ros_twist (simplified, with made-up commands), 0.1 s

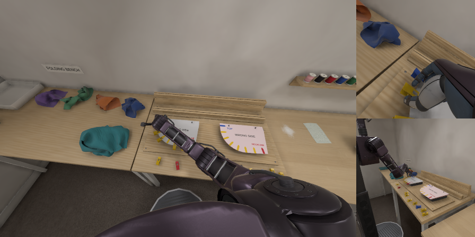R 549 33 59, 7 25 -97, 97 -23 1, 13, tips 14 21 104, 14 56 105, 6 38 53, -9 35 47, -19 36 43. Base. Head -12 53. Camera 123 -17 672, 58 -12 -80, -21 -98 0

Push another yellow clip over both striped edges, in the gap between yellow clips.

twist: {linear: {x: -0.109, y: 0.022, z: 0.066}, angular: {x: -0.18, y: -0.05, z: 0.52}}
gripper: {position: 0.021}
thumb: {thumb_x: 0.000, thumb_y: 0.000, thumb_z: 0.000}
index: {index_x: 0.000, index_y: 0.000, index_z: 0.000}
middle: {middle_x: 0.000, middle_y: -0.013, middle_z: 0.014}
ring: {ring_x: -0.010, ring_y: 0.010, ring_z: 0.022}
little: {little_x: -0.001, little_y: 0.010, little_z: -0.008}
cmd_vel: {linear: {x: 0.000, y: 0.000}, angular: {z: 0.00}}
head: {pan: 0.00, tilt: 0.00}
